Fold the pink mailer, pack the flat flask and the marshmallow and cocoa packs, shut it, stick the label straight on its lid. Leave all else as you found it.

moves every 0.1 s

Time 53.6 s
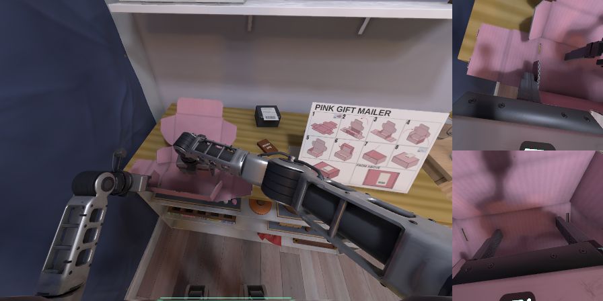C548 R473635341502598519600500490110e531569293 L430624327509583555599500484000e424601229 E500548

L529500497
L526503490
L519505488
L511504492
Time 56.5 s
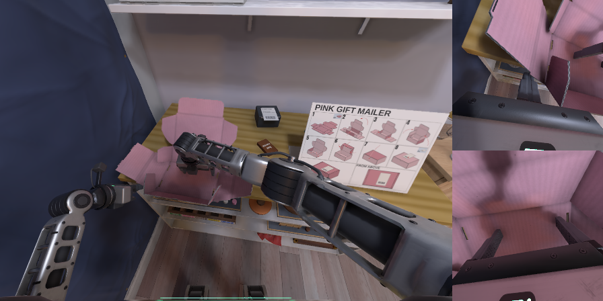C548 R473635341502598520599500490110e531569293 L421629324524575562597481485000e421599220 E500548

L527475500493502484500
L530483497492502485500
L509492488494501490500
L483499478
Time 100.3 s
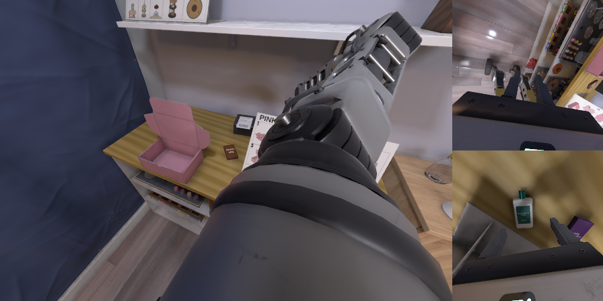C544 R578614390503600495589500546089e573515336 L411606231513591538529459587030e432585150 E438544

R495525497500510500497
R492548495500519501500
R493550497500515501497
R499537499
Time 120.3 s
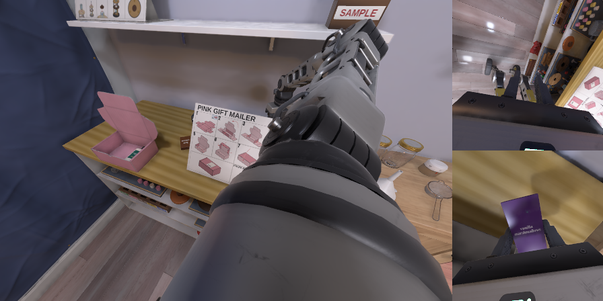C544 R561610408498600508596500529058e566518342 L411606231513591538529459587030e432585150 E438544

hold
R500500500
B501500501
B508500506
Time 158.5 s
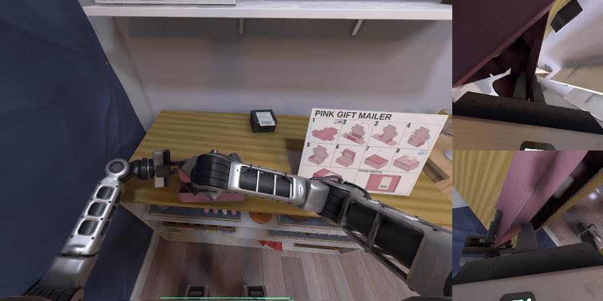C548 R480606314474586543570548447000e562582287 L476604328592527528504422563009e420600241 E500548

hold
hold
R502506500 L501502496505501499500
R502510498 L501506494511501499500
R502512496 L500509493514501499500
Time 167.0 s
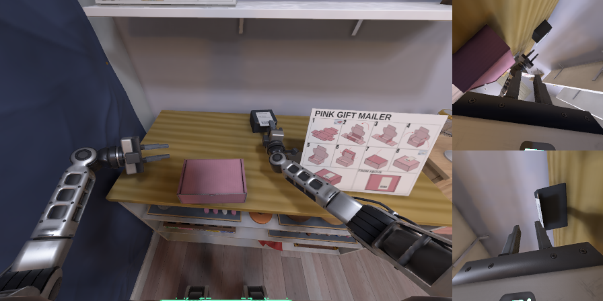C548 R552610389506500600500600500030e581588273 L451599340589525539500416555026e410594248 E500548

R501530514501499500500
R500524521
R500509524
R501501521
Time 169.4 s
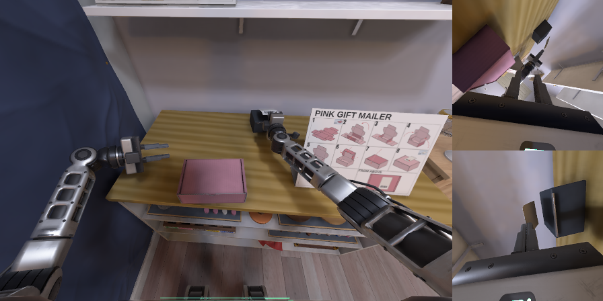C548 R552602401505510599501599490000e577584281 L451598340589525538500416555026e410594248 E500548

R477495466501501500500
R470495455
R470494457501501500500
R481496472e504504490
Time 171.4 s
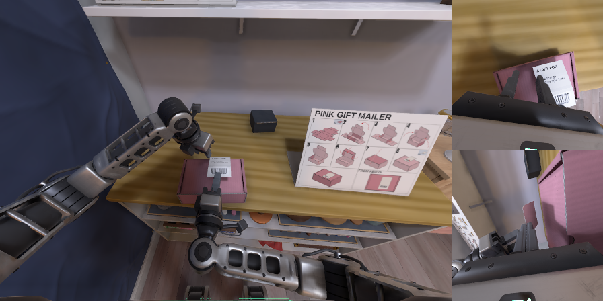C548 R494604318512508599500600491000e559602252 L483603340514594530589501455036e417576286 E500548

R498522497490500500500e499500501 L534517499
R500523499489500500500e500500500 L536518499
R500517499492500500500e500499503 L526513498
L512506499
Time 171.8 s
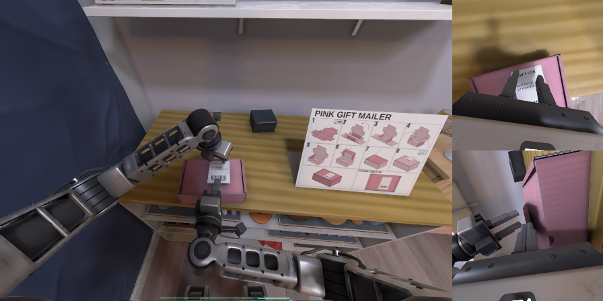C548 R494612317512520597500598480000e559602253 L495609339514594530589501455036e427579288 E500548

R500502500499500500500
hold
hold
R499500500 L500504500
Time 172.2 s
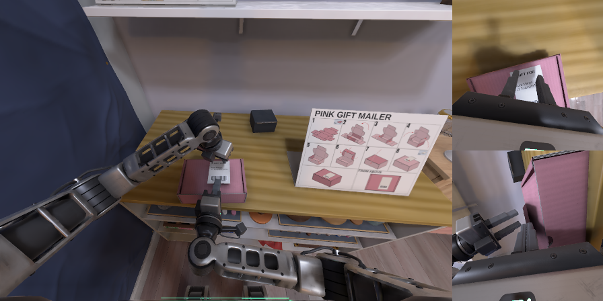C548 R494612317512521597500598479000e559602253 L495609339514594530589501455036e428579288 E500548

R498500500500499500500 L500510500
R498500500500498500500 L500514500
L500514501
L499513501
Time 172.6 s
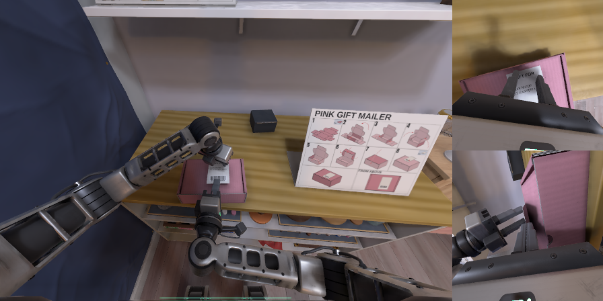C548 R494612317510521597500598479000e559602254 L495615339514594530589501455036e428581287 E500548

L499513500
L500510500
R499500500500500500515
hold
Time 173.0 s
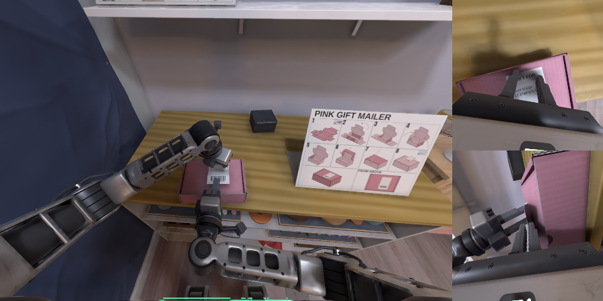C548 R494612318510521597500598479015e559602254 L495617340514594531589501455036e428581286 E500548

hold
R500500500
hold
R500500496
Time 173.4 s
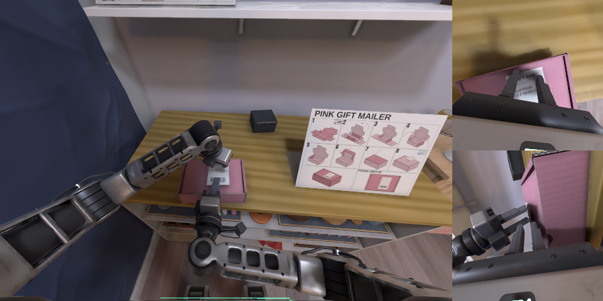C548 R493612318510521597500598479015e559602254 L495617340514594531589501455036e428581286 E500548

R500499489e501501499
R500499484499500500500e502500502
R502498486497500500500e503499503
R512494492493499500500e514498503
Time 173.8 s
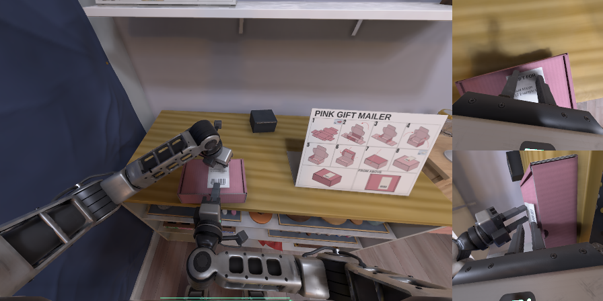C548 R494611311510524597500597476015e560602254 L495616340514594531589501455036e428581286 E500548

R527487498489497499500e529498497
R541481505489495499500 L499500500
R548478508492493500500 L499492499
R551478509496491500500 L500488488
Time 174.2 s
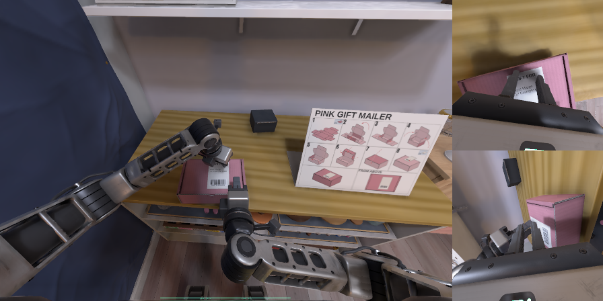C548 R512603313502537593504593463015e577599253 L495614339514594530589501455036e428581286 E500548

R553479507499491500500e570467501 L501490468
R539485504500493500500e553470500 L501499467
R518493502 L500508483
L499512497
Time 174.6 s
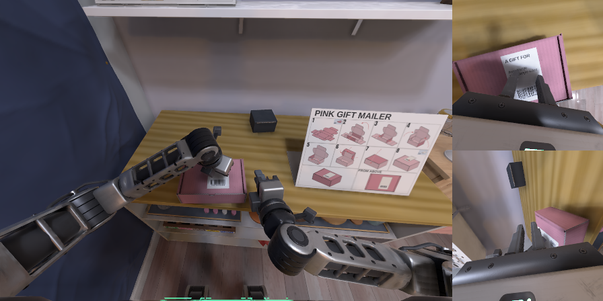C548 R525598314494538592507592462015e599588253 L495615329514594530589501455036e425583283 E500548

L500513501
L500509501
hold
L500500499
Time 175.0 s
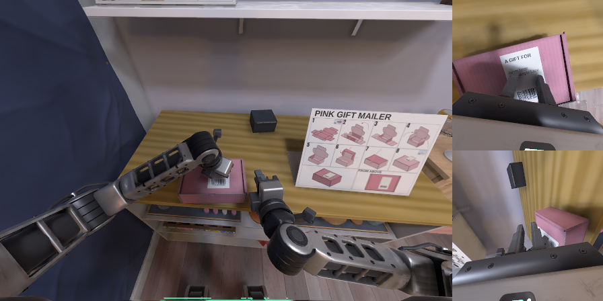C548 R525598315494538592507593463015e598588253 L495617329514594531589501455036e425584282 E500548

L500492499
L500488488
L500490470
L500499469
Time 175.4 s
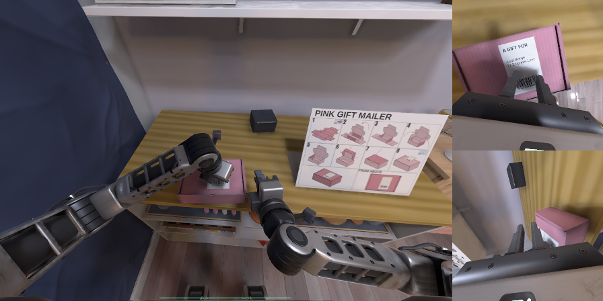C548 R525598315494538592507593463015e598588253 L495613321514594530589501455036e424585281 E500548

L500507485
L501512497
L500513500
L500509500
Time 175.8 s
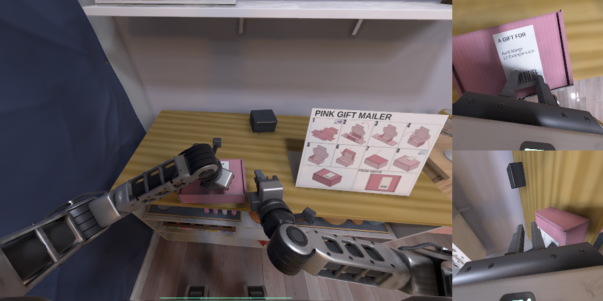C548 R525598314494538592507593463015e598588253 L495617319514594530589501455036e423587278 E500548

hold
hold
hold
R500500501500500500540 L499501500
R500500501500500500540 L498484500
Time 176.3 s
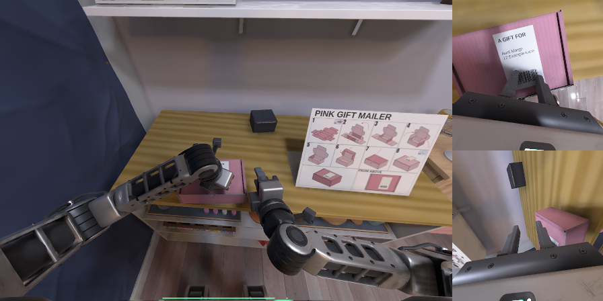C548 R525598315494538592507593463033e598588253 L495617319514594531589501455036e423587278 E500548

R500500500500500500537 L495463501
L483454505
L470459508500500500534e478478512
L461467510e462467512
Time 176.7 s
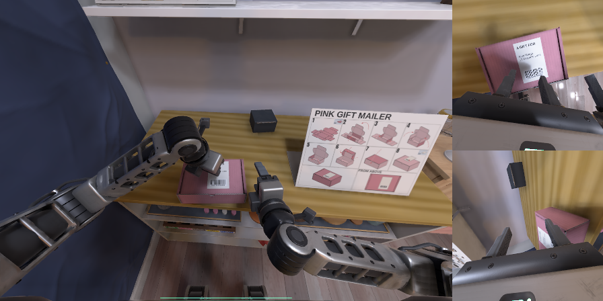C548 R525598314494538592507593463070e598588253 L486599322514594530589501455063e419581283 E500548

L458471511e455460508
L456474512e458465499
L458476512
R500500500 L473485507
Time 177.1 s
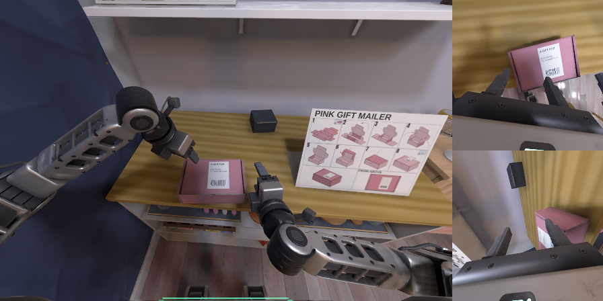C548 R525598314494538592507593463070e598588253 L469588326514594530589501455070e402567283 E500548

hold
hold
hold
hold
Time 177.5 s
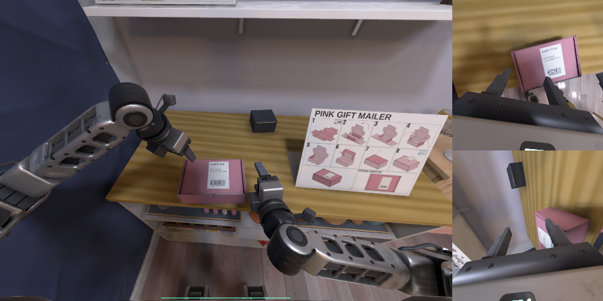C548 R525598315494538592507593463070e598588253 L468588327514594530589501455070e400566282 E500548

hold
hold
hold
hold
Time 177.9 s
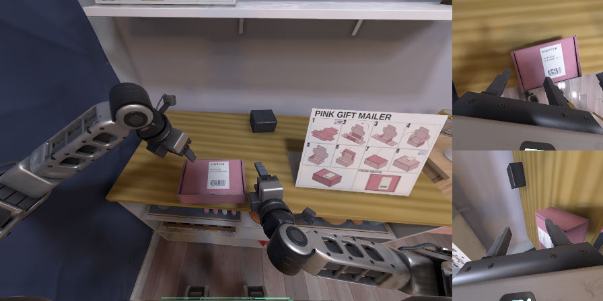C548 R525598315494538592507593463070e598588253 L468588327514594530589501455070e401566282 E500548

hold
hold
hold
hold
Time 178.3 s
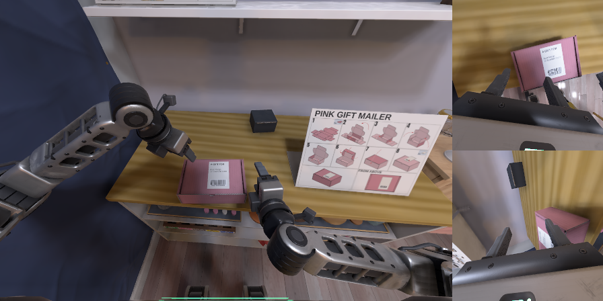C548 R525598315494538592507593463070e598588253 L468588327514594530589501455070e401566282 E500548

done
